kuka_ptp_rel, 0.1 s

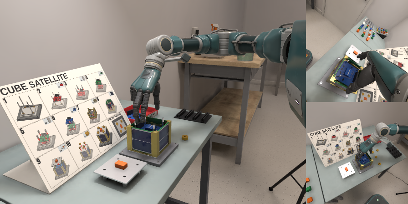R joints 85 56 -86 109 105 -58 -31, 486 -93 142, 1 -1 -100, 20 98 0, 96, tips 15 -13 123, 23 106 124, 7 107 125, -10 40 72, -21 38 64. Torso joints 630. Base. Camera 269 620 420, 26 -91 -31, -96 -27 -1

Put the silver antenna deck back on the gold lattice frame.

SET_ring({ring_x 0.0, ring_y 0.1, ring_z -1.7})
SET_little({little_x -0.1, little_y 0.1, little_z -1.8})
